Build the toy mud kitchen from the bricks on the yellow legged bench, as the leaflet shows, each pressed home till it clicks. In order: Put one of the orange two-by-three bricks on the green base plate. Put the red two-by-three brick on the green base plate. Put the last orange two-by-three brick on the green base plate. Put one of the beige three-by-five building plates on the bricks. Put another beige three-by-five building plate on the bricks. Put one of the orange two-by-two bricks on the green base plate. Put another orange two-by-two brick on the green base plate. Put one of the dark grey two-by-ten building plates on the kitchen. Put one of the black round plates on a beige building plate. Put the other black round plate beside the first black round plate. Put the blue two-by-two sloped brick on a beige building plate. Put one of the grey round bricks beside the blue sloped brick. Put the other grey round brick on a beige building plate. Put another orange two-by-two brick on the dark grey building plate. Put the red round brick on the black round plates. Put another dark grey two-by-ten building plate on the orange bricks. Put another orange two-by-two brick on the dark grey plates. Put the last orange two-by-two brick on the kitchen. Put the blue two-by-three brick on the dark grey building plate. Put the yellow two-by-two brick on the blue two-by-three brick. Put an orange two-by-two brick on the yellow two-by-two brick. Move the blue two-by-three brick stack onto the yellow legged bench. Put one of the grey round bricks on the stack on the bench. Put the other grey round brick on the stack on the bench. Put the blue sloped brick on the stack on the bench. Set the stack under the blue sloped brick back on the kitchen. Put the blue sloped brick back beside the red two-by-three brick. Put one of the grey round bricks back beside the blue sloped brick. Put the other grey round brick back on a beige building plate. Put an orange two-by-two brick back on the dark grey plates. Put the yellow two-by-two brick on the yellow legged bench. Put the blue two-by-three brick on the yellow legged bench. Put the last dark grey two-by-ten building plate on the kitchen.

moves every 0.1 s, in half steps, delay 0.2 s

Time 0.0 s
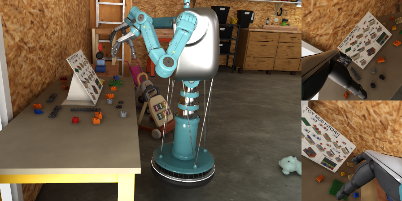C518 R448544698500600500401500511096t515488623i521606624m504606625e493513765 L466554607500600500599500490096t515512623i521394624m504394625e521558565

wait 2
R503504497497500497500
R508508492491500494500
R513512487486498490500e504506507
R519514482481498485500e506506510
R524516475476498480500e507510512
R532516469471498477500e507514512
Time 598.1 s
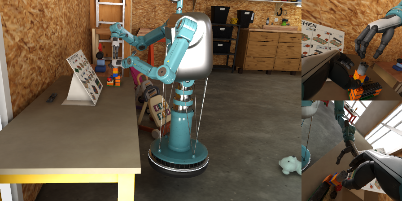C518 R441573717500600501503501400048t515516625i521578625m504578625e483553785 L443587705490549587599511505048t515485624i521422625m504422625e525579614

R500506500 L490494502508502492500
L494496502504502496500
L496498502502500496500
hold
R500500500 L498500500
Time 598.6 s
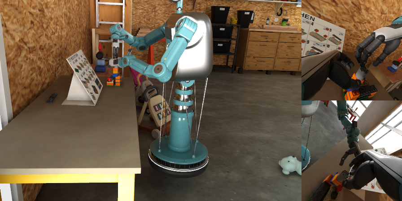C518 R441574716500600500503500400048t515516625i521578625m504578625e483554785 L441586706497543590600501503048t515485624i521422625m504422625e519576613

hold
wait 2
L500506512
L499510524502500500500
L499512530
L499512528
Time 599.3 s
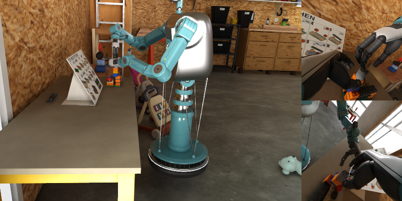C518 R441574716500600500503500400048t515516625i521578625m504578625e483554785 L440586707497543590600500504048t515485624i521422625m504422625e519576615

L501510522
L501508516
L500506512
L500504510
L500502506
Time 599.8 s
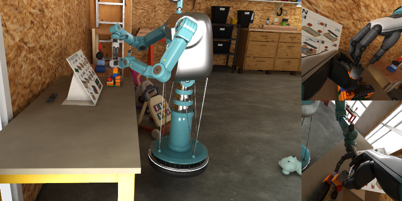C518 R441574716500600500503500400048t515516625i521578625m504578625e483554785 L440589713497542591600500504048t515485624i521422625m504422625e519578621

L498502504
hold
L500500500
hold
hold
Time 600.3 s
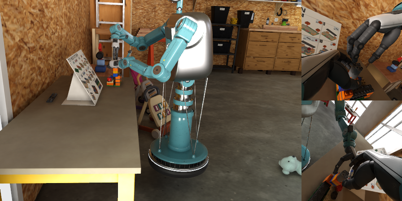C518 R441574716500600500503500400048t515516625i521578625m504578625e483554785 L440589715497542591600500504048t515485624i521422625m504422625e518578622

Lt500497500i500503500m500503500
L500500498t501496500m500501500
Lt501489499i500507499m500504499
Lt500497500i500504500m500504500
Lt500496500i500503500m500503500
Lt501489498i500508499m500505499
Lt500499500i500501500m500501500
Lt500495499i500504499m500503499
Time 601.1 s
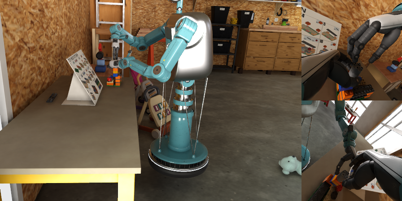C518 R441574716500600500503500400048t515516625i521578625m504578625e483554785 L440589714497542591600500504036t515478624i521428625m504427625e519578622

Lt500493499i499506499m500503500
Lt501490498i499508499
Lt501483495i499511497m500505498
Lt502482495i500512497m500506498
hold
Lt502480494i500514496m500507498
Li499515496m500508498
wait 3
L500502500
L500504500
L500506502
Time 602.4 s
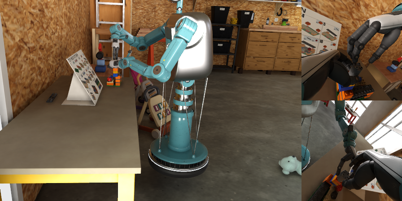C518 R441574716500600500503500400048t515516625i521578625m504578625e483554785 L440589714497542591600500504026t515473624i521432625m504431624e519578622

L500508502
hold
L502508502
hold
hold
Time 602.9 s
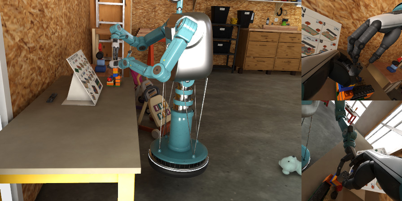C518 R441574716500600500503500400048t515516625i521578625m504578625e483554785 L440589715496542591600501504026t516473624i521432625m504431624e518578622

hold
hold
L504508500
L506508500
L506508500
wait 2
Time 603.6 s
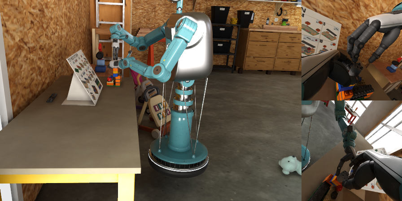C518 R441574716500600500503500400048t515516625i521578625m504578625e483554785 L440589715496542591600501504026t516473624i521432625m504431624e519578622

hold
R500510500498500502500t500501500i500499500m500499500 Lt500480494
R502522498498498504500
R502528498500498506500
R502528498
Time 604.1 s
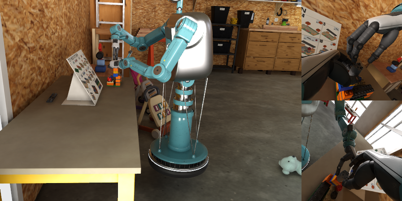C518 R441576716499600500503500400047t515516625i521578625m504578625e484554785 L440589715496542591600501504026t516473624i521432625m504431624e519578622

R502524498500500504500
R500518498
R500512498
R500508500500500502500
R500506500
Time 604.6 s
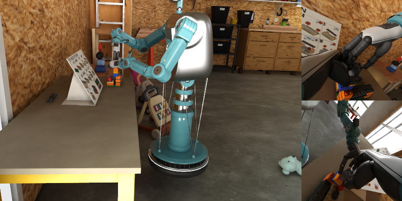C518 R441582716496600500504500400046t515516625i521578625m504577625e486557786 L440589715496542591600501504026t516473624i521432625m504431624e519578622

hold
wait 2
Rt500505500i500495500m500495500
hold
R500500498t500501500i500499500m500500501
Rt501507499i500496500m500499500
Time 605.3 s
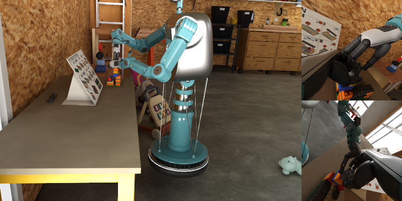C518 R441583716495600500504500400044t515517625i521577625m504576625e487558786 L441589715496542591600501504026t516473624i521432625m504431624e519578622

Rt500502500i500498500m500498500
Rt500504499i500497499
Rt501512497i500492498m500495498
Rt502521494i500486497m500492498
Rt501519495i500489497
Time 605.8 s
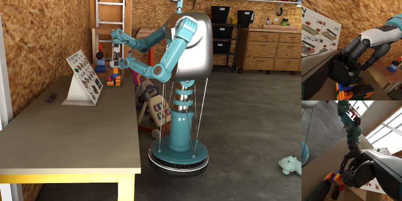C518 R441583716495600500504500400034t515523624i521571625m504572625e487558786 L441589715496542591600501504026t516473624i521432625m504431624e519578622

Rt501511498i500494499m500497500
Rt501517495i499489497m500496499 L502508502
Rt502522493i499487496m500495498
Rt502524493i499485496m501493498
Lt499480494m501507499
hold
Rt502523492
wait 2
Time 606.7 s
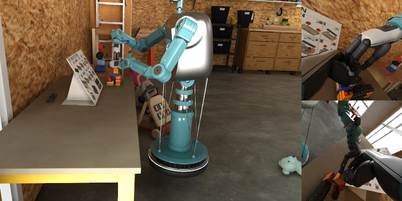C518 R441582716495600500504500400024t515528624i521567625m504567624e487558786 L441589714496542591600501504026t516473624i521432625m505431625e519578622

hold
R500498500 L502510502
R500494500
R500492500 L502512502
R498490498
R498488498 L502514502
R500486498
R500486500
hold
R500502502
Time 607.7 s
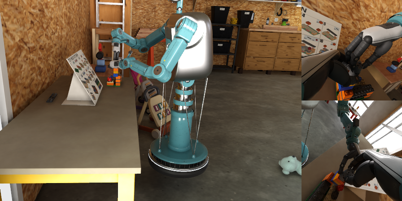C518 R441580715495600500504500400024t515528624i521567625m504567625e486557786 L441590715496541591600501504026t516473624i521432625m505431625e519578622

hold
hold
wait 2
R498496500t503521493m500492497
R498490500t503520494i499487496
R498486500t503519494i499488496m500493497
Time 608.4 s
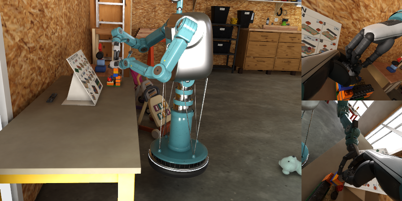C518 R441580715495600500504500400023t515528624i521566625m504568625e486557786 L441590715496541591600501504026t516473624i521432625m505431625e519578622

R500486500t502518495m500494498
hold
Rt501517495i499489497
hold
R498500500
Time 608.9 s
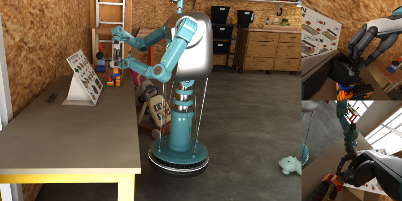C518 R441577715495600500504500400024t516528624i521566625m504567624e485556786 L441590715496541591600501504026t516473624i521432625m505431625e519578622

hold
hold
R498482502500508500500 L502510500
R496466508500518500500 L502508500
R485474533500540498500t500516495
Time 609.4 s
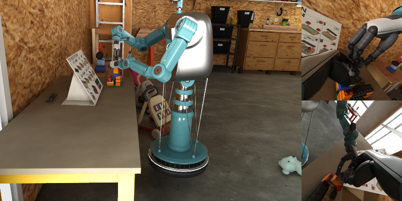C518 R441577715495600500504500400024t516528624i521566625m504567625e485556786 L441590715496541591600501504026t516473624i521432625m505431625e519578622

R474498557498562498500 L502506502
R469526567498574498500
R467546569498576498500
R467558567498576498500 L500506500
R468562563498576498500
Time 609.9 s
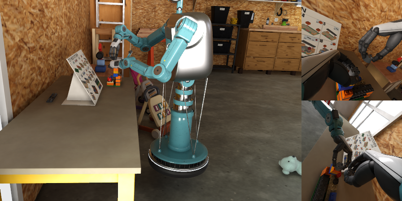C518 R436576727497600501457500410024t516528624i521566625m504568625e490556794 L441589715496542591600501504026t515473624i521432625m505431625e519579622

R472566559500576498500
R474572555500578498500
R478578545498576500500
R483578533498568500500
R493564516500546500500
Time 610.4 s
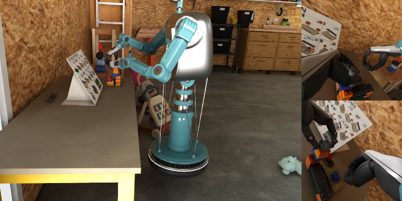C518 R428593743500600501409500459024t515528624i521566625m504568625e502564799 L441589715496542591600501504026t515473624i521432625m505431625e519578622

R496544506500524500500
R500526500
R500514500502504500500
R500508498
hold
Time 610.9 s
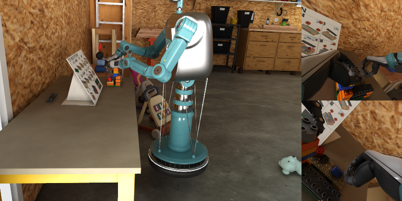C518 R427605747500600499401500488024t515528624i521566625m504568625e508571794 L441589715496542591600501504026t515473624i521432625m505431625e519578622

R500502500
hold
Li500514496m500507497
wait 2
R500504502500502500500
R502508502502504500500
R502514502502504500500
R500520500
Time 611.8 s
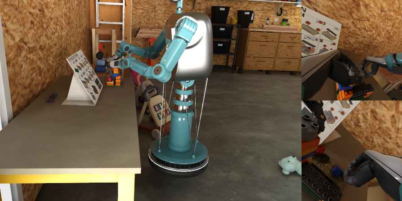C518 R427606747500600500401500489024t515528624i521566625m504568625e508571794 L441590715496542591600500504026t516473624i522433625m505431625e519578622

R500520500
R500518500
R500514498
R500508498
R500504498
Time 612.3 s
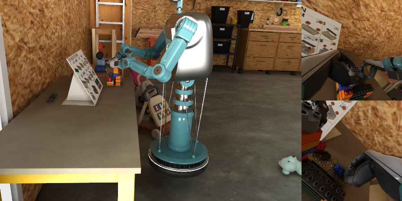C518 R427611747500600501400500491024t515528624i521566625m504568625e509572793 L441590715497542591600500504026t516473624i522433625m505431625e519578622

hold
R500504500
R500504500
R500506500
hold
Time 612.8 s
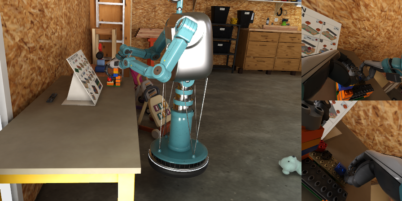C518 R427612747500600501400500491024t515528624i521566625m504568625e509573792 L441590715497542591600500504026t516473624i522433625m505431625e519578622

R498504500
hold
hold
R496502502
R494502504
hold
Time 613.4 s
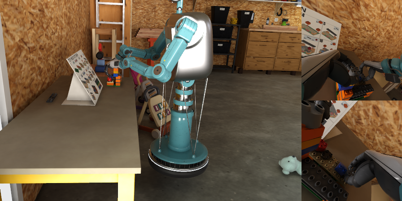C518 R427612747500600501400500491024t515528624i521566625m504567625e510573792 L441590715496542591600500504026t516473624i522432625m505431625e519578622

hold
hold
R498510504t501524492i499485495m501492497
R498516504t502526491i499484495m501491497
R498520504 Lt501480494
R498524504i499484495
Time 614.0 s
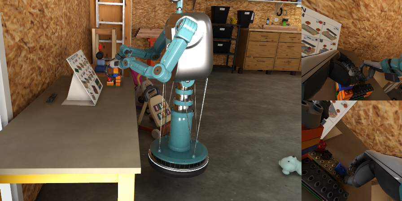C518 R427613747500600501400500490024t515527624i521565625m504567624e509573792 L441590715496542591600500504026t516473624i522432625m505431625e519578622

R498520504
R500520504t503528490m500493498
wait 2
R500510504t501514496i500492498m501496499
R500502504t500499500i500499500m501500500
R498502504i500501500m500501500
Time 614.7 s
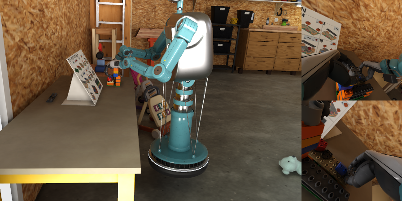C518 R426614746499600501400499490023t515527624i521564624m504566624e510573792 L441590715496542591600501504026t516473624i522432625m505431625e519578622

R500502504t500499500i500501500m500501500
Rt500499500i500502500m500502500
Rt500498500i500502500m500503500
Rt499494500i500506500m500506500
R498498500i500507500
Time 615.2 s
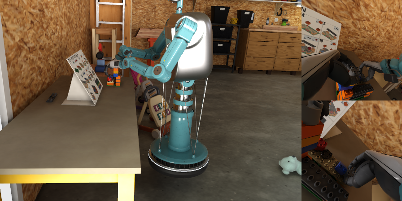C518 R427614747500600501400500491028t516524624i521567625m504568625e509573792 L441590715496542591600500504026t516473624i522432625m505431624e519579622

R500482500t500497500i500505500
R500462498500496500500t500498500i500503500m500502500e488486512
R502440494500480500500t500497500i500503500m500504500
R504426488500462500500
R511422478500444500500
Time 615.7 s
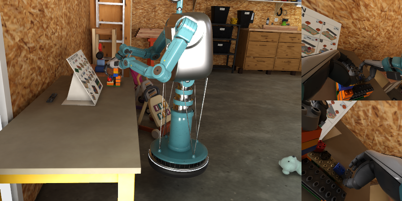C518 R427610747500600501401500490040t515519624i521574625m504574625e509572793 L441590715496542591600500504026t516473624i522432625m505431624e519578622

R517426465498434498500
R520430455498428498500
R522434449500428498500
R524438445500428500500
R526442441498426498500
